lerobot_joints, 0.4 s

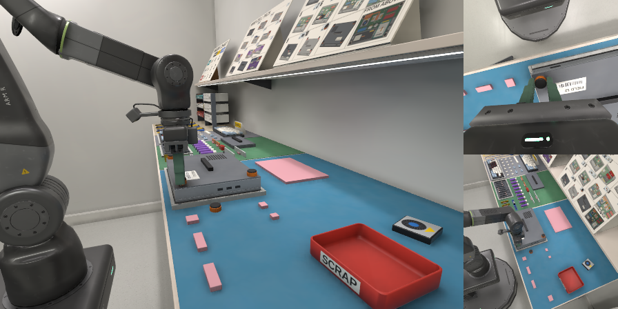R joints -10 4 108 0 69 17, 361 -15 67, 0 0 -100, 13 99 0, 24. Torso joints 257. Base. Camera 322 -582 256, 27 93 -24, 96 -29 -3
{"j1.pos": -9.6, "j2.pos": 3.7, "j3.pos": 107.6, "j4.pos": -0.1, "j5.pos": 69.1, "j6.pos": 17.1, "grip.pos": 22, "t1.pos": 256.5, "forward.pos": 0.0, "left.pos": 0.0, "turn_left.pos": 0.0}

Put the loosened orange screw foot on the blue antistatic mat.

{"j1.pos": -9.5, "j2.pos": 3.7, "j3.pos": 107.5, "j4.pos": 0.2, "j5.pos": 68.6, "j6.pos": -39.3, "grip.pos": 18, "t1.pos": 256.5, "forward.pos": 0.0, "left.pos": 0.1, "turn_left.pos": 0.0}
